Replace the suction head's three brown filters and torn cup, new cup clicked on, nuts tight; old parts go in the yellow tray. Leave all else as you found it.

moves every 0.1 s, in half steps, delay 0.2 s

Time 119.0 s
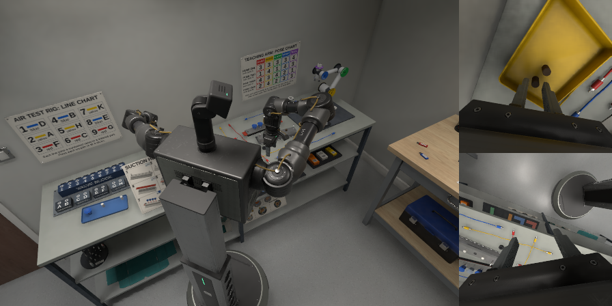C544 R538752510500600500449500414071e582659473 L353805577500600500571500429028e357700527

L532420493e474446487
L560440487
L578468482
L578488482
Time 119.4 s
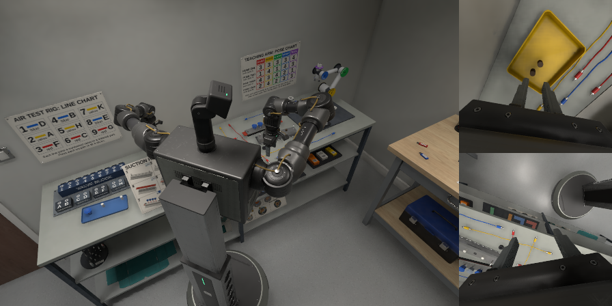C544 R538751509500600500449500414071e582659473 L356789576500600500571500429028e350690524

L562500485
L538502489
L518500496500500498500
hold
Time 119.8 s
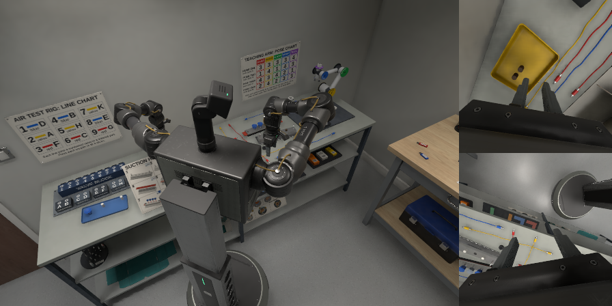C544 R539752509500600500449500414071e582659473 L370786573499600500571500429028e350687524

L502500500
hold
hold
hold
B500500501
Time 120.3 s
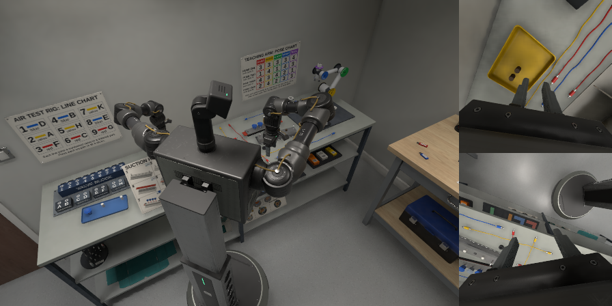C544 R538752509500600500449500414071e582659473 L372787573500600500571500429028e350687524

B500500506
B500500516
B500500529
L496500498 B500500542
R494498502 L494500498 B500500552
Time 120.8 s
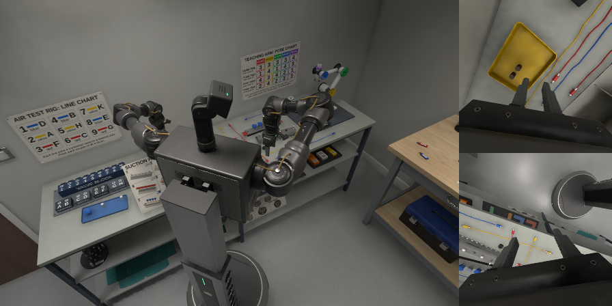C544 R537752511500600500451500413071e581659476 L369786571500600500572500431028e348687522

L494500498 B500500561
B500500568
L498500498 B500500574
B500500579
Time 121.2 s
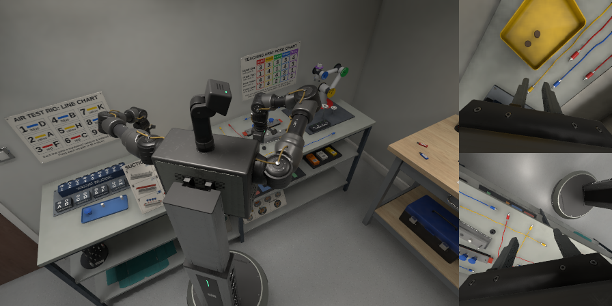C544 R521752521500600500464500407071e570659492 L346786556500600500581500442028e333687504

B500500580
R498500499 B500500581
B500500578
L501498498 B500500576
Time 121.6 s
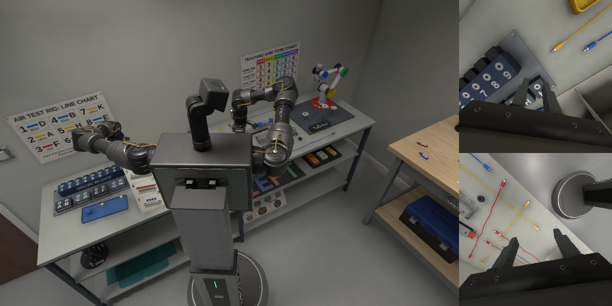C544 R495752531500600500486500401071e548659514 L316786526500600500592500461028e314687473

B500500569
L503498499 B500500562
B500500553
R504500501 L503498502 B500500544
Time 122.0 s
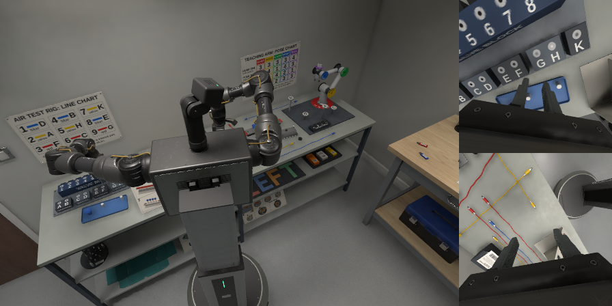C544 R467752535500600500508500400071e523659530 L294787491500600500598500482028e304687439

B500500532
R504500501 L502498504 B500500520
hold
R504500501 L503498505
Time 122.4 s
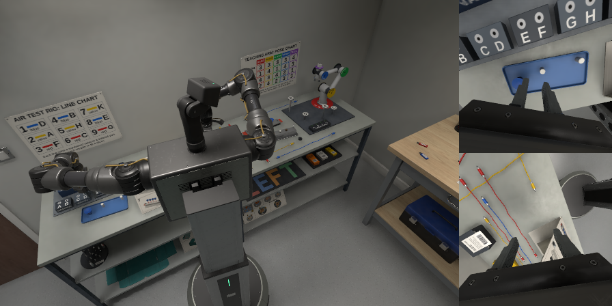C544 R450752534500600500521500402071e507659537 L285787468500600500600500495028e301687418

R504500501
L501500501
hold
hold
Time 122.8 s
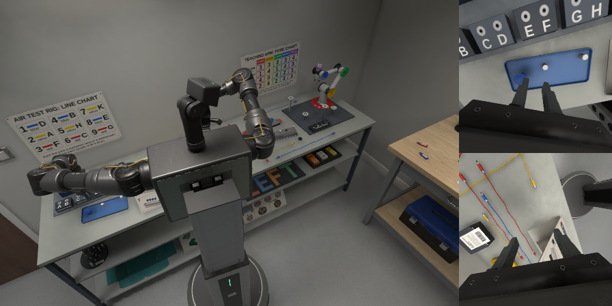C544 R449752534500600500522500402071e505659537 L284786467500600500600500497028e301687416

hold
hold
L501502501
L510512507
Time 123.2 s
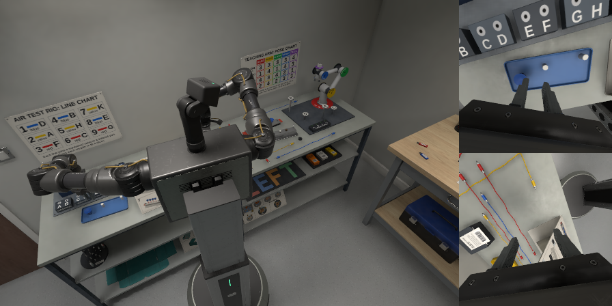C544 R449751534500600500522500402071e506659537 L284787467500600500600500497028e301687416

L518526510
L525536514
L526540513
L522530512
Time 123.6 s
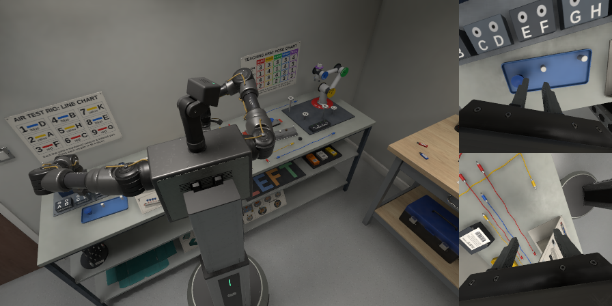C544 R449751534500600500522500402071e506659537 L286789468500600500600500497028e302689418

L515518508
L506508503
hold
hold
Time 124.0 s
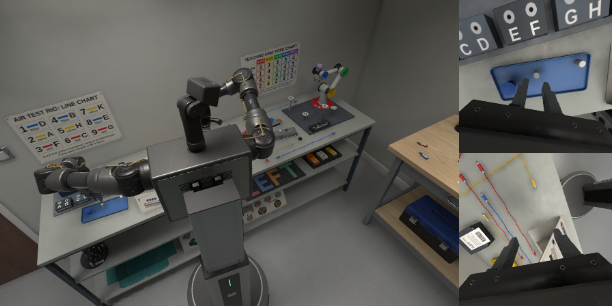C544 R449752534500600500522500402071e506659537 L290795471500600500600500497028e303692421

hold
hold
hold
hold
L501518501
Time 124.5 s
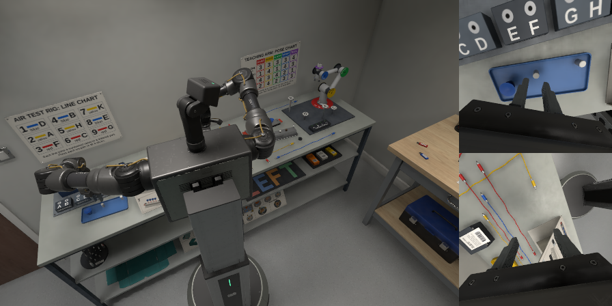C544 R449752534500600500522500402071e506659537 L290796470500600500600500497028e303692421

L502536504
L502546504
L502542504
L501534501
L501526499
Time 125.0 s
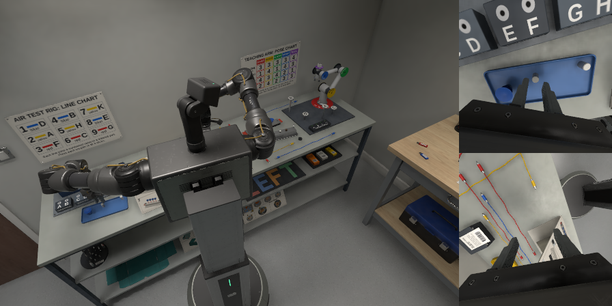C544 R449751534500600500522500402071e506659537 L290802471500600500600500497028e304696423

L500514497
L500504500
hold
L501500501500500500485
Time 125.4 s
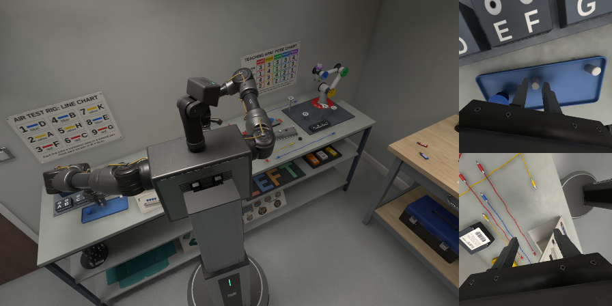C544 R449752534500600500522500402071e506659537 L290807471500600500600500497028e305699425

hold
hold
hold
hold
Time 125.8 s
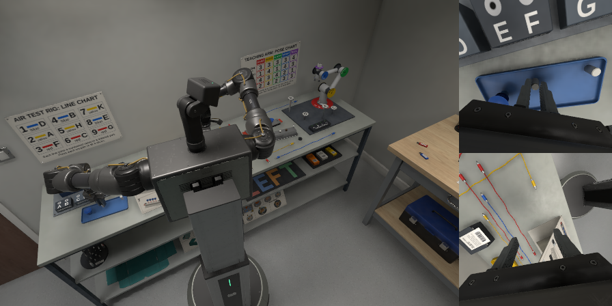C544 R449752534500600500522500402071e506659537 L290807471500600500600500497015e305699425

hold
L500476500
L500448500
L500420500
L501406496e486446474
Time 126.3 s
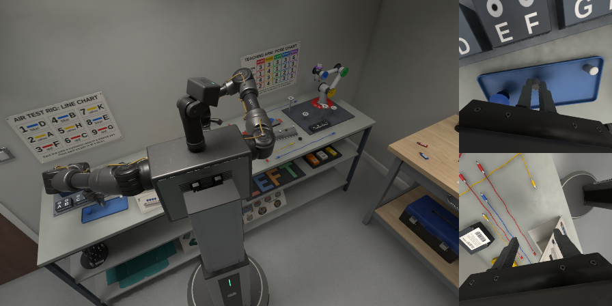C544 R449752534500600500522500402071e506659537 L290805471500600500600500497015e304698425

L506406487500502500500
L513420477499504501500
L517452472497506500500
L516478474499508499500
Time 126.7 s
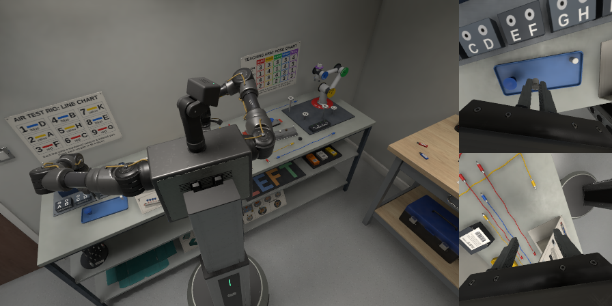C544 R449752534500600500522500402071e506659537 L291787470500600501600500496015e302688418

L509496484
hold
hold
hold
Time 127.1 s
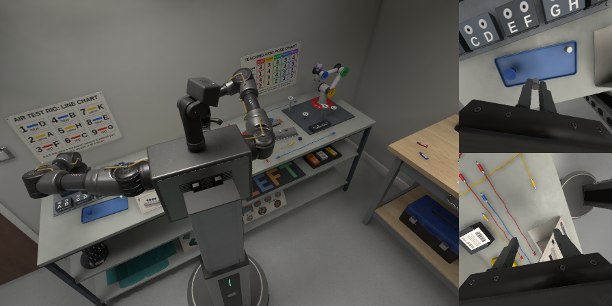C544 R449751534500600500522500402071e506659537 L294782465500600500600500492015e301685412

hold
B500500498
L501500499 B500500494
B500500486
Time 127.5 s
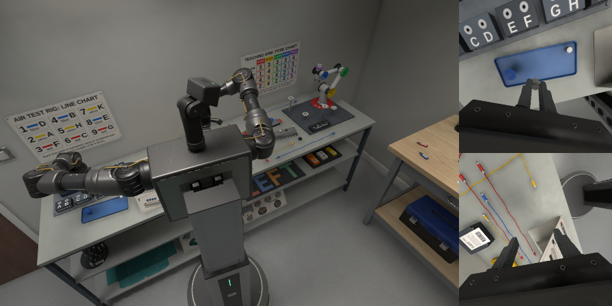C544 R449752534500600500522500402071e506659537 L294782465500600500600500492015e301685412

B500500478
L503498503 B500500470
R504500501 B500500463
R504500501 L503498502 B500500456
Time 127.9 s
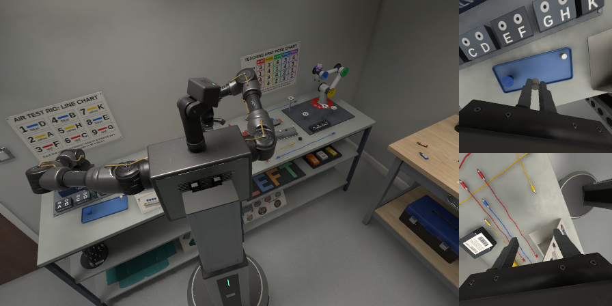C544 R455751534500600500517500402071e510659536 L296782473500600500599500487015e301685417

B500500450
B500500444
L502500501 B500500438
R503500499 B500500431
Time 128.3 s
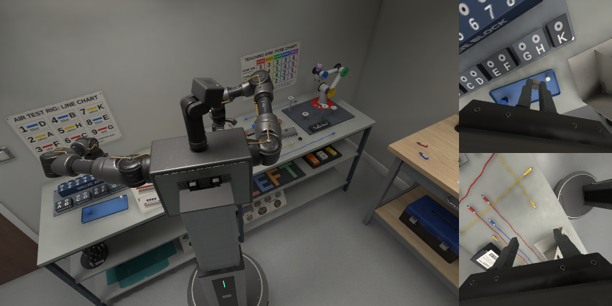C544 R472751535500600500504500400071e526659529 L306782495500600500597500474015e303685437

L504498502 B500500428
L502498501 B500500423
B500500420
B500500417
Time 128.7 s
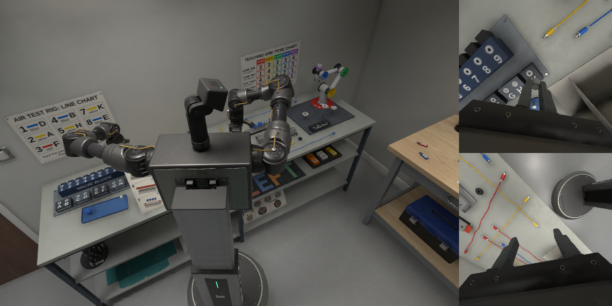C544 R497752530500600500484500401071e548659515 L327782524500600500590500456015e312685468

B500500415
B500500414
B500500412
L502498500 B500500411
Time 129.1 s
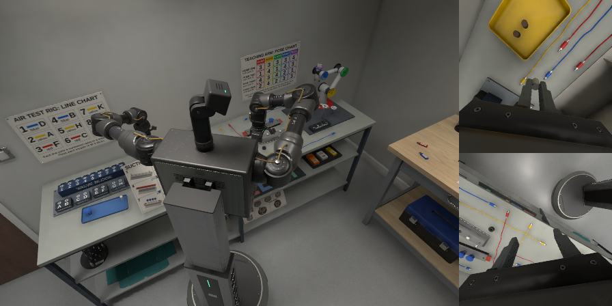C544 R525752518500600500461500408071e570659492 L358782553500600500576500436015e330685502

B500500411
B500500413
B500500416
B500500418
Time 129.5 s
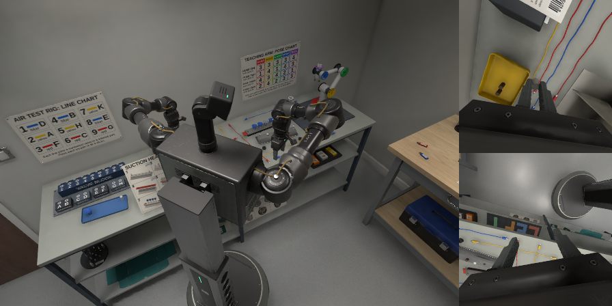C544 R551752499500600500439500421071e588659461 L399782575500600500557500418015e358685532

L498500499 B500500421
B500500425
B500500429
B500500435
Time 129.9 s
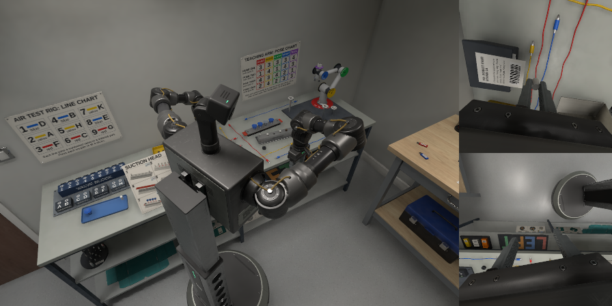C544 R569752476500600500422500437071e597659430 L439782585500600500537500407015e390685553

B500500440
L497500499 B500500445
B500500452
B500500459
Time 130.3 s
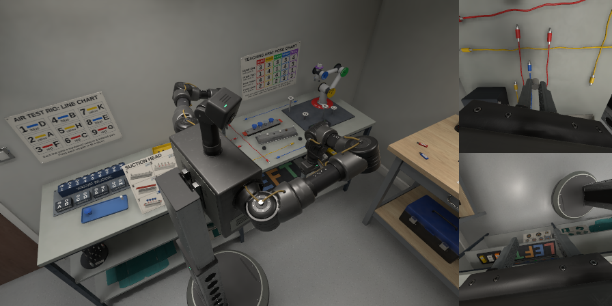C544 R580752455500600500412500453071e598659404 L473782587500600500519500402015e420685565

R498500501 B500500467
L497500500 B500500473
L496500501 B500500480
B500500489
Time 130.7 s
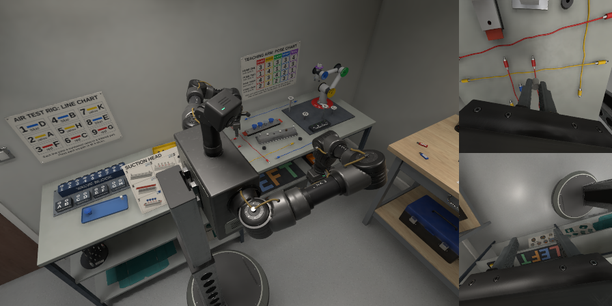C544 R584752441500600500407500463071e597659387 L493782584500600500508500400015e439685569

R498498501 B502500496
L498500501 B509500499
R500500503 B521500499
B534500498
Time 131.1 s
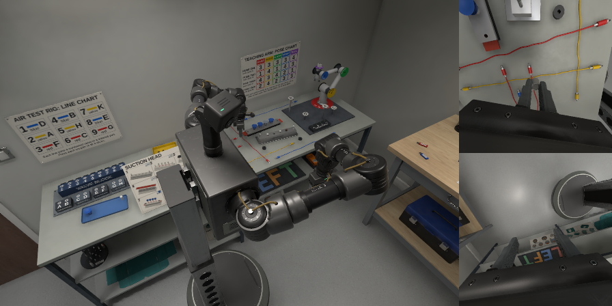C544 R585751438500600500406500466071e596659382 L498782583500600500505500400015e445685570

B546500497
B555500495
B562500495
B564500495
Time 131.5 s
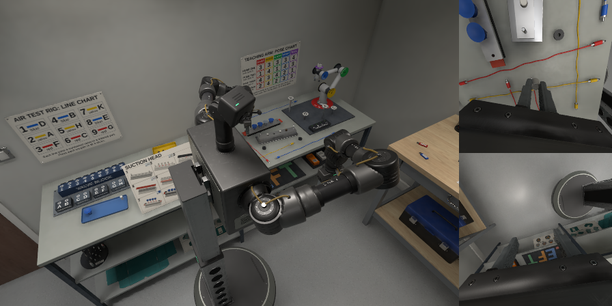C544 R599751444500600500406500467071e607659387 L512782590500600500504500400015e457685575

B565500494
B562499494
B555499495
B546500497
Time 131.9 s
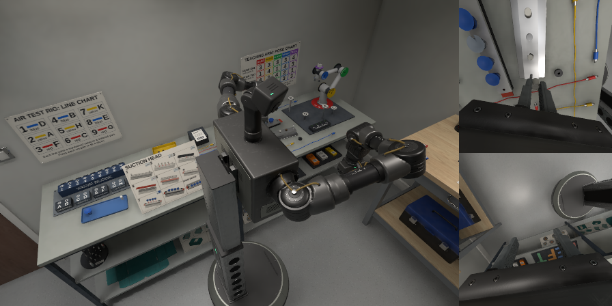C544 R624752453500600500405500468071e631659396 L540782601500600500502500400015e484685586

B535500499
B523500498
hold
hold
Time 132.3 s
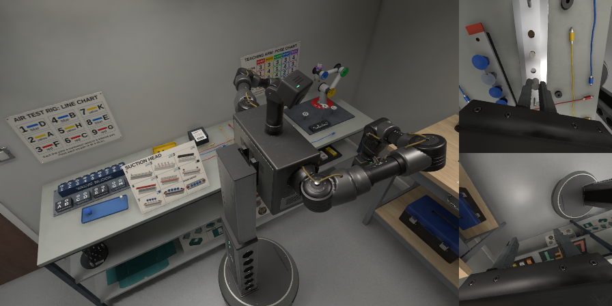C544 R642752459499600500405499469071e648659403 L559783608499600500501500400015e504685595

hold
hold
hold
hold
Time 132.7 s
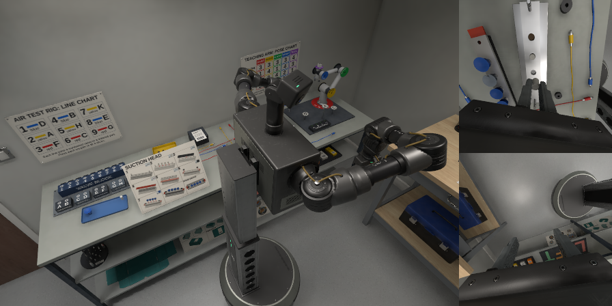C544 R641751459500600500405500469071e650659403 L559782607500600500501500400015e506685596

hold
hold
hold
L499498499
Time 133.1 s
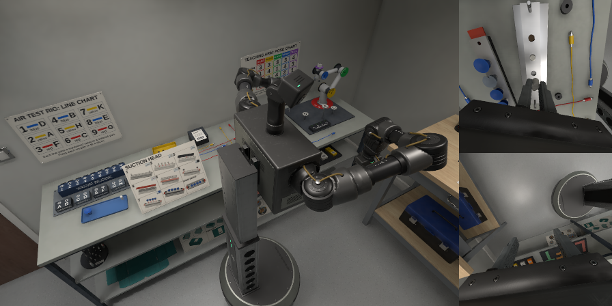C544 R642752459500600500405500469071e650659403 L559782608500600500501500400015e506685596

hold
L499512501500502500500
L494532503500504500500
L491550503500504500500
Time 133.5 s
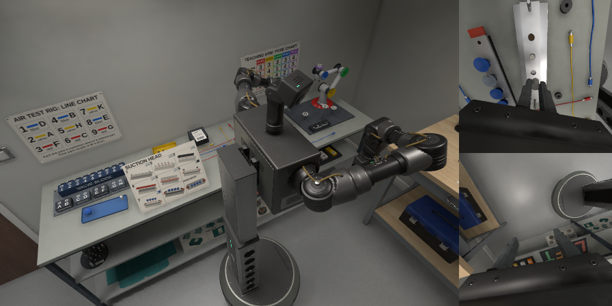C544 R642752459500600500405500469071e650659403 L559782608500600500501500400015e506685596

L490558504500506500500
L490550504500506500500
L493536501
L497518500501502499500
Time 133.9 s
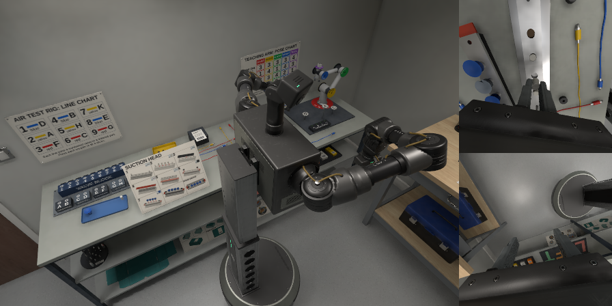C544 R642752459500600500405500469071e650659403 L557792608500600500498500400015e508689595

hold
hold
hold
hold
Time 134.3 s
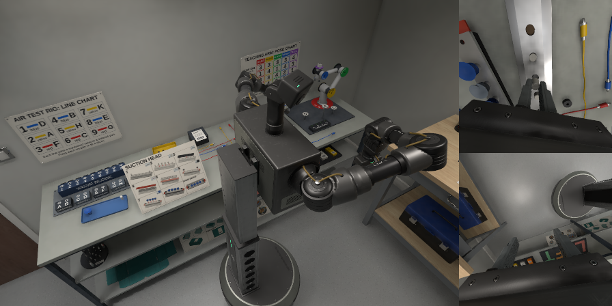C544 R642752459500600500405500469071e650659403 L556796609500600500496500400015e508691595

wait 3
L500502500
L501508499
L501512499
L501512501
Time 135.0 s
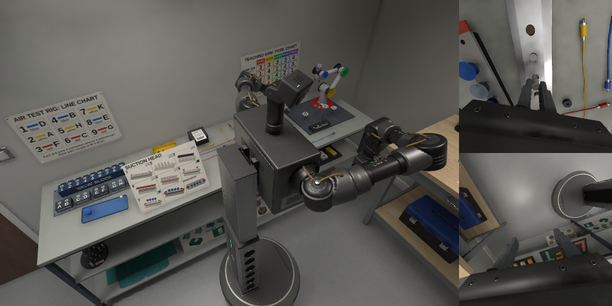C544 R642752459500600500405500469071e650659403 L556796609500600500496500400015e508691595

L501512501
L501512499
L501510499
L500510500
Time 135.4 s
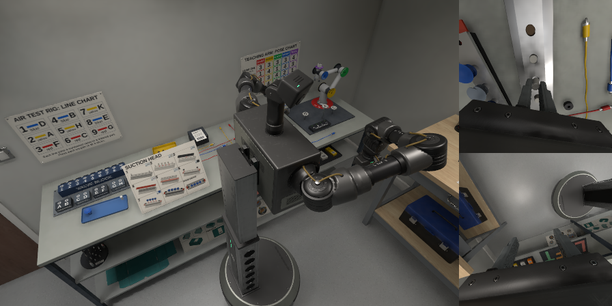C544 R642752459500600500405500469071e650659403 L557798609500600500496500400015e510692595

L500510500
L500512500
L500510500
L500510500
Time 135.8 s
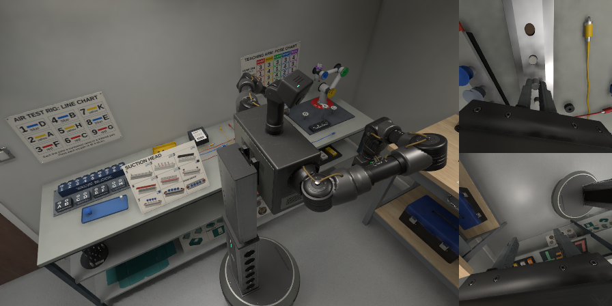C544 R642752459500600500405500469071e650659403 L557801609500600500496500400015e511694595

L499510499
hold
L500502500
hold
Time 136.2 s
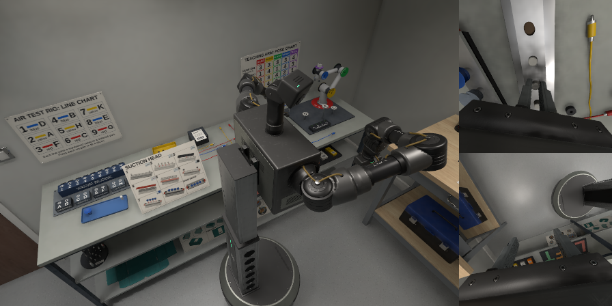C544 R642752459500600500405500469071e650659403 L557803609500600500496500400015e511695594

hold
L500502500500500500513
hold
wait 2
L500490500
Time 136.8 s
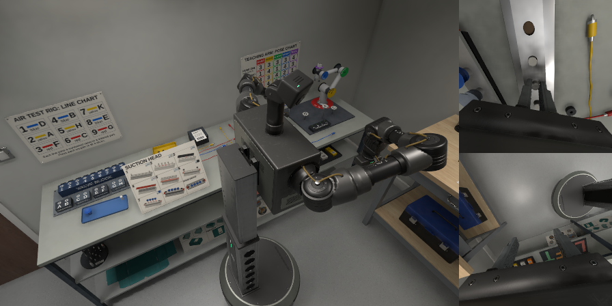C544 R642752459500600500405500469071e650659403 L557803609500600500496500400020e511695594

L500464500
L504438502
L518418505
L539422510e520464504
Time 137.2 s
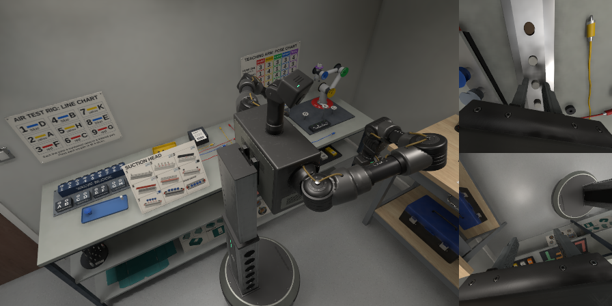C544 R642752459500600500405500469071e650659403 L557801609500600500496500400028e510694595

L574450521
L595486526499500501500
L597514525
L576524520
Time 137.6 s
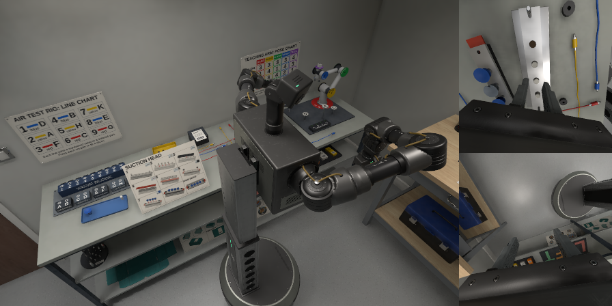C544 R641751459500600500405500469071e650659403 L564786611501600501496501400028e514688595

L541528511
L510524505
hold
hold
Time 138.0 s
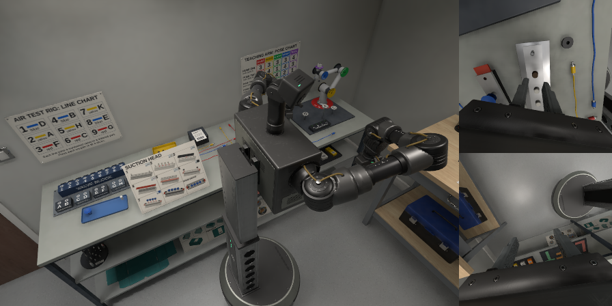C544 R642752459500600500405500469071e650659403 L580790615499600499496499400028e532692592

L500500500
hold
hold
hold
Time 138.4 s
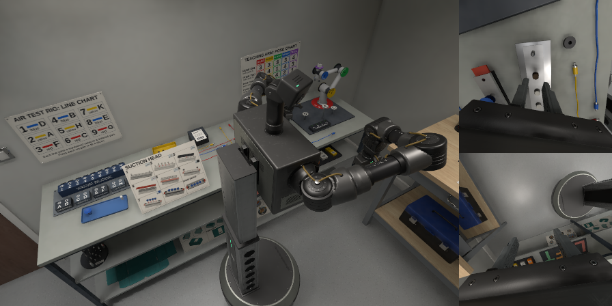C544 R642751459500600500405500469071e650659403 L580792615500600500496500400028e532693592

hold
L500516500
L501534499
L501544499
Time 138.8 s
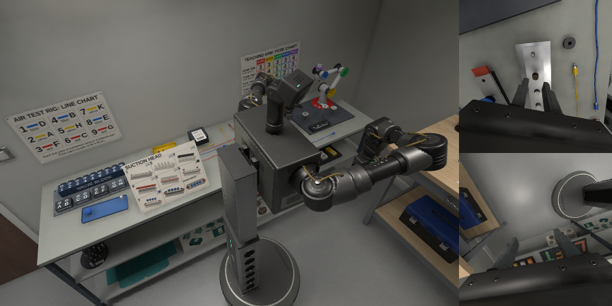C544 R642752459500600500405500469071e650659403 L580792615500600500496500400028e532693592

L501540499
L500532500
L499524501
L499512499
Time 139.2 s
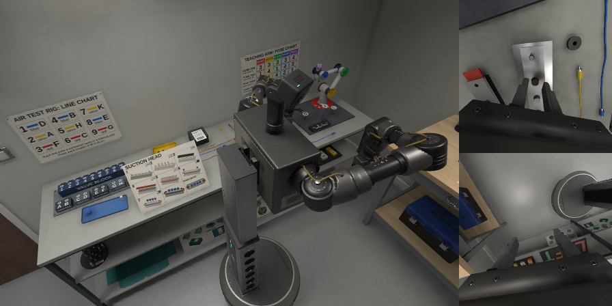C544 R642752459500600500405500469071e650659403 L580800615500600500496500400028e535698590

hold
hold
L500500500500500500484
hold
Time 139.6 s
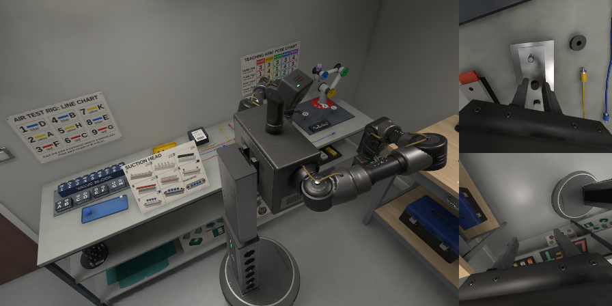C544 R642752459500600500405500469071e650659403 L580803615500600500496500400028e536700589

hold
hold
hold
hold
hold
